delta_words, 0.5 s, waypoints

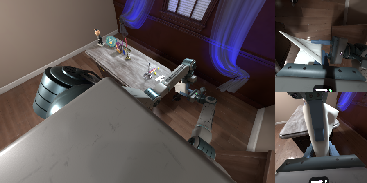R 395 700 420, -55 42 72, 80 0 60, 46. L 399 645 415, 26 91 -34, 55 -42 -72, 2. Camera 1614, 0 86 51, 100 0 0

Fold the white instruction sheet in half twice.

R right 3 down 8 near 3 tipaway 0 close 8 L right 0 tipaway 0 close 2
